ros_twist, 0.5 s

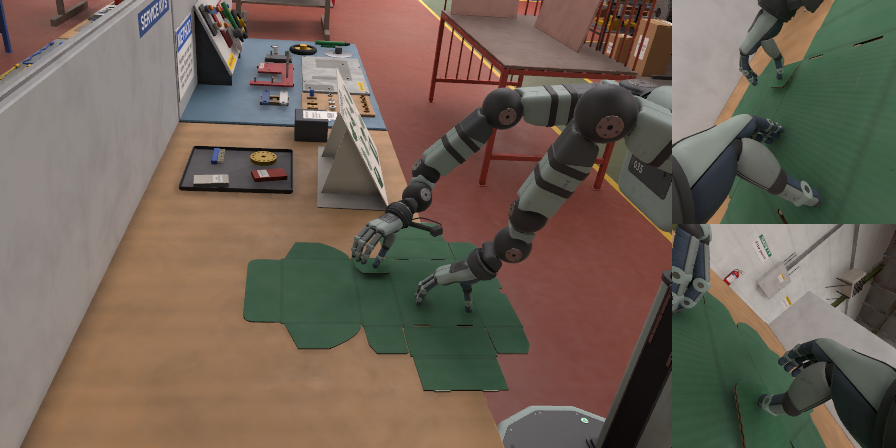R 651 -51 39, 39 41 -82, 58 58 57, 47, tips 13 10 105, 18 69 106, 3 70 105, -10 71 102. L 503 58 13, 3 -1 -100, -94 35 -3, 81, tips 13 10 103, 18 -89 104, 3 -90 106, -11 -90 102. Base. Camera 829 1033 747, -8 -87 -49, -100 5 7

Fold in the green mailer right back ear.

right_twist: {linear: {x: -0.034, y: -0.022, z: 0.155}, angular: {x: 0.02, y: 0.00, z: 0.02}}
right_gripper: {position: 0.049}
right_thumb: {thumb_x: -0.001, thumb_y: -0.003, thumb_z: 0.000}
right_index: {index_x: 0.000, index_y: 0.000, index_z: 0.000}
right_middle: {middle_x: 0.000, middle_y: 0.000, middle_z: 0.000}
right_ring: {ring_x: 0.000, ring_y: 0.000, ring_z: 0.000}
left_twist: {linear: {x: 0.000, y: 0.000, z: 0.000}, angular: {x: 0.00, y: 0.00, z: 0.00}}
left_gripper: {position: 0.081}
left_thumb: {thumb_x: 0.001, thumb_y: -0.003, thumb_z: -0.001}
left_index: {index_x: 0.000, index_y: 0.000, index_z: 0.000}
left_middle: {middle_x: -0.003, middle_y: 0.001, middle_z: 0.000}
left_ring: {ring_x: 0.000, ring_y: 0.000, ring_z: 0.000}
cmd_vel: {linear: {x: 0.000, y: 0.000}, angular: {z: 0.000}}
